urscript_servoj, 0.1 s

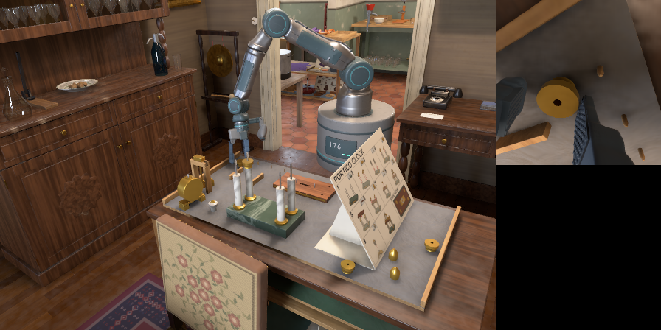R joints 52 51 108 37 29 -132, 396 -355 38, 20 22 -95, -72 70 1, 52. Torso joints 299. Base. Camera 1615 580 796, -71 -54 -45, -58 81 -6
servoj([0.9142, 0.8844, 1.8820, 0.6437, 0.5105, -2.2979])
rq_move(107)
set_torso([0.299])
set_base([0.000, 0.000, 0.0000])

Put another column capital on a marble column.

servoj([0.9120, 0.9011, 1.8752, 0.6576, 0.5001, -2.3116])
set_base([0.000, 0.000, -0.0001])
